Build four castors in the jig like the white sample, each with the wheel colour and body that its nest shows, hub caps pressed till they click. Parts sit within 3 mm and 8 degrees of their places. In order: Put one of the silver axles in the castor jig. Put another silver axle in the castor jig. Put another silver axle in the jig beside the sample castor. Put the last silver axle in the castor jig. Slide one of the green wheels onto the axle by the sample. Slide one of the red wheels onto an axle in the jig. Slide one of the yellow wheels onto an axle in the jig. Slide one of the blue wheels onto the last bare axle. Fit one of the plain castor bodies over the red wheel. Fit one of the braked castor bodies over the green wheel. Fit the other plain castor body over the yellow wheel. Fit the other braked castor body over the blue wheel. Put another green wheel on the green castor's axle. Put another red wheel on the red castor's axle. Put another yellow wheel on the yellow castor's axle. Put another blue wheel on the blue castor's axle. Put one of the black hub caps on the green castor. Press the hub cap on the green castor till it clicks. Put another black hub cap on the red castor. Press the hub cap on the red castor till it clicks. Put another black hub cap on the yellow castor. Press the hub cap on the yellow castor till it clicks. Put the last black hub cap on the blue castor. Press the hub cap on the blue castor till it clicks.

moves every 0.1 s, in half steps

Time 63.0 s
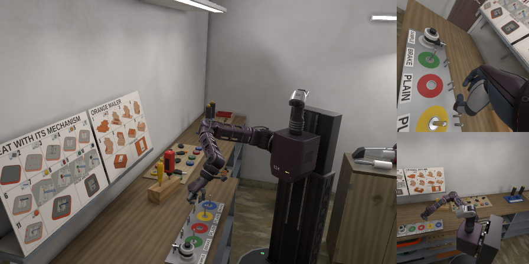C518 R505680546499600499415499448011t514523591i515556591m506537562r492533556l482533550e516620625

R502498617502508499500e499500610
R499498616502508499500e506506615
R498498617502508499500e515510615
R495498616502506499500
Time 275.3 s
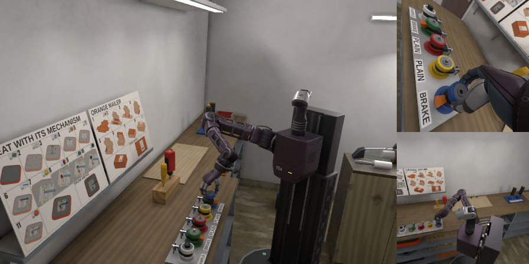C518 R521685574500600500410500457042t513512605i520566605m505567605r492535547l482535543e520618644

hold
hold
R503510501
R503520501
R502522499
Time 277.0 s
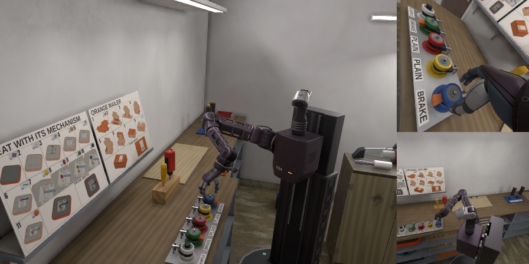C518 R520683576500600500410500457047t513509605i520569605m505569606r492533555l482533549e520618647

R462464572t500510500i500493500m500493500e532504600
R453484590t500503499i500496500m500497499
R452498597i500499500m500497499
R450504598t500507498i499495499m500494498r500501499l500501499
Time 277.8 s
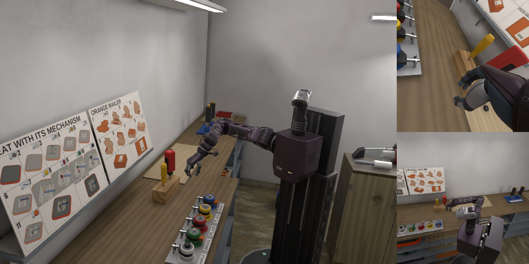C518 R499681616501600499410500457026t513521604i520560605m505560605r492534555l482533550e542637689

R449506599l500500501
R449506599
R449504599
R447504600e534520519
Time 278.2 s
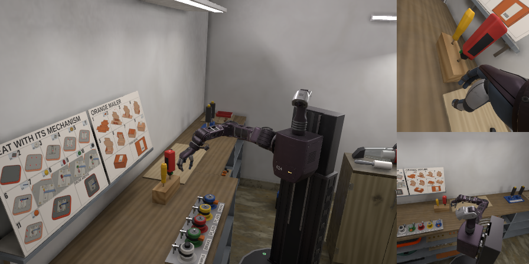C518 R488682637501600499410500457033t513516604i520562606m505562605r492534556l482533550e553643696

R449506599e523520511
R449506596
R448506597
R448504597
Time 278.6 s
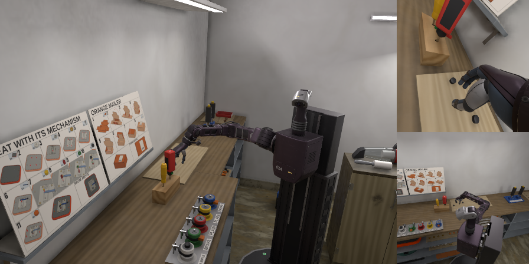C518 R478684655501600499410500457033t513516604i520562606m505562605r492534556l482533550e557646698

R449504596e488496495
R451506591e481498489
R458510581503500501500
R465512569
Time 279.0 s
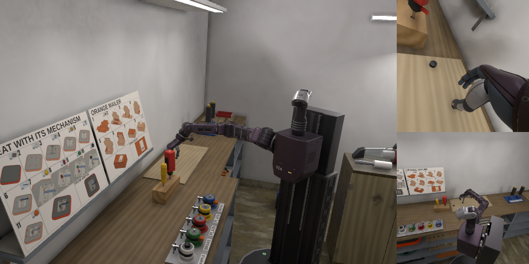C518 R467686676501600499410500457033t513516604i520562606m505562605r492534556l482533550e554645697

R473518549
R485524528
R495522512
R499512503
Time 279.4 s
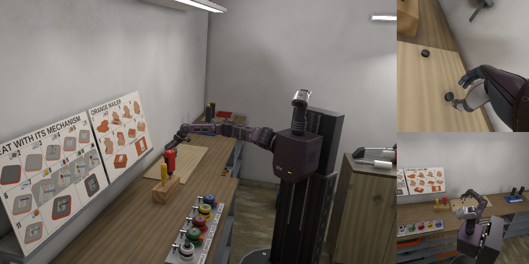C518 R464690682500600500410500457033t513516604i520562606m505562605r492534556l482533550e551643695

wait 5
R503498496
hold
hold
hold
R501508497
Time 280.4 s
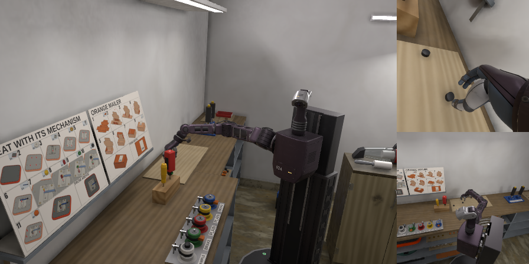C518 R464690682500600500410500457033t513516604i520562606m505562605r492534556l482533550e551643695

R503518496
R503530496
R501536497t500506500i500493500m500495500
R501534497
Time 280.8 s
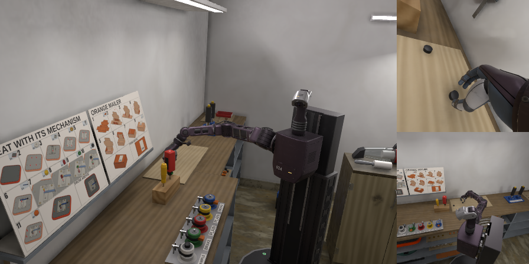C518 R464696682500600500410500457032t513517605i520561606m505562605r492534556l482533550e550643694

R502526499i500493499m500495500
R502516499t500505500i500492499m500495500
R502508499t500504500m500495500
R503502496t500504500m500495500
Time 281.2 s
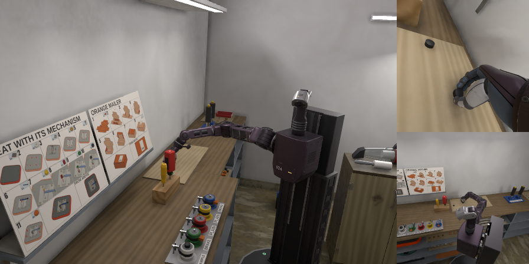C518 R464700682500600500410500457018t513523605i521552605m505555605r492534556l482533550e549643694

Rt500499500i499501500m500495500
Rt500503499i499498499m500499499
Rt501509497i499495498m500497498r500500498l500500499
Rt501513497i499494499m500497498l500500498
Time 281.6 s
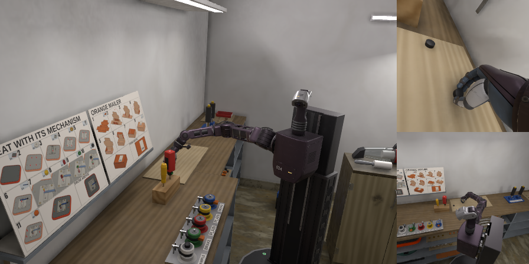C518 R464700682500600500410500457017t512522605i520552605m505553605r492534556l482533550e549643694

Ri499494499m500496498r500500497l501500498
Rl501500498
R503488496m499495498r500500498l501500498
R504466494r500500498l500500498
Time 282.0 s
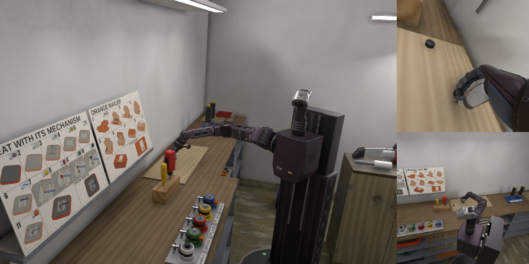C518 R464700682500600500410500457016t512524604i520552606m506553605r492534553l483533548e550643694

R519452480
R542448459i499494498r500500498l500500498
R563458438
R574470423t501512496i499493497m500494498r500500498l500501498
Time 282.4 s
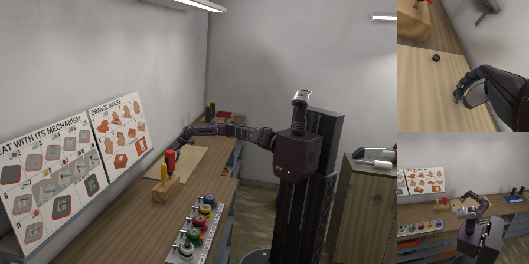C518 R472690674500600500410500457015t512524604i520552606m505553605r492534551l482533545e557645698

R576482415t502514496i498492497r500500498
R578490410498500501500t502515495l500501498e537510515
R574494406r500501498e521510507
R569492401l500501499e507508501
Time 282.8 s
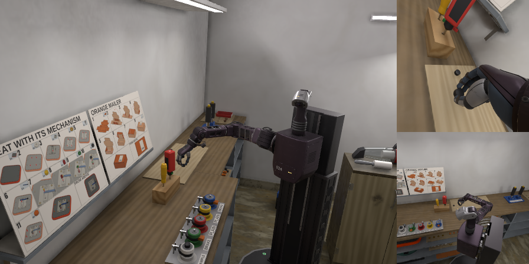C518 R487687657499600500410499457015t512525604i520552605m505553605r492534548l482534543e565647702

R563492397
R558494396
R550494393r499501499
R543492389
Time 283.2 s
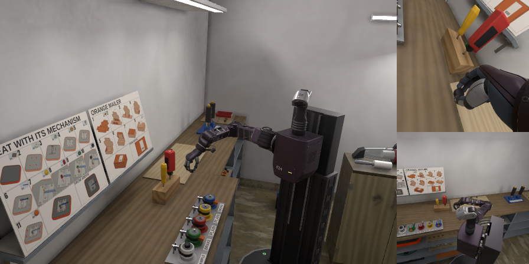C518 R499686636499600500410499457015t512525604i520552605m505553605r492535547l482535543e560645700

R535492387
R526490387
R521490385
R516492383
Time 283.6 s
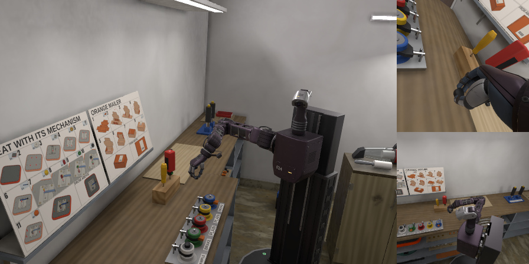C518 R505684613499600500410499457015t512525604i520552605m505553605r491535547l482535543e543637689

R509492382e412448399
R504490382t501514496m500493497r500501500
R500488382
R498492383
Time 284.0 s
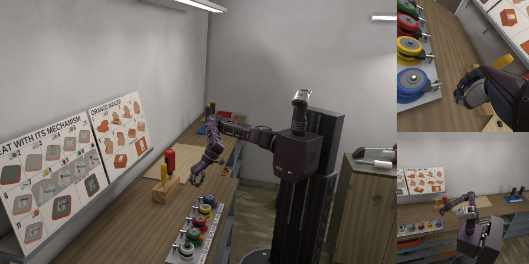C518 R506682589499600500410500457015t512525604i520552605m505553605r491536547l482535543e526626666

R496492384t501512497i499493498m500495498
R494492385t501514496i499492498m500494498
R494490385e481478385
R492490385e491482386
